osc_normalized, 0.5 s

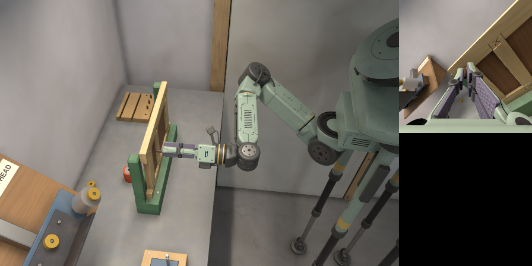R 746 246 281, 99 11 -1, 7 -70 -71, 6. Base. Camera 507 911 1059, 15 -69 -71, -97 -22 1

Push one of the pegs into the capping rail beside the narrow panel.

[0.007, 0.010, 0.002, 0.006, -0.017, -0.003, 1.00, 0.000, 0.000, 0.000]
